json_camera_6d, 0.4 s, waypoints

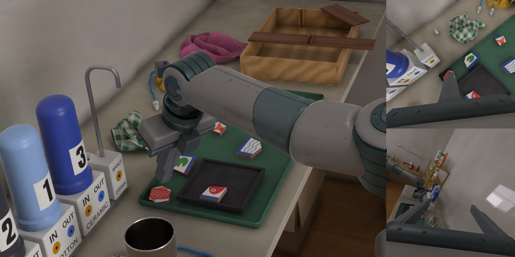R 135 -496 1265, -76 55 -36, -66 -65 39, 128. L -54 83 1175, -20 61 77, 81 -33 48, 0. Base. Camera 739, -9 -85 -52
{"right": {"position": [0.135, -0.496, 1.265], "rotation": [0.020, -0.532, -0.847, -0.655, -0.647, 0.390], "gripper": 0.128}, "left": {"position": [-0.054, 0.083, 1.175], "rotation": [-0.548, -0.719, 0.427, 0.812, -0.333, 0.480], "gripper": 0.000}, "base": [0.000, 0.000, 0.000]}

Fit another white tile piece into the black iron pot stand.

{"right": {"position": [0.135, -0.496, 1.265], "rotation": [0.022, -0.532, -0.847, -0.654, -0.648, 0.390], "gripper": 0.128}, "left": {"position": [-0.068, 0.095, 1.187], "rotation": [-0.673, -0.686, 0.277, 0.682, -0.431, 0.591], "gripper": 0.000}, "base": [0.000, 0.000, 0.000]}
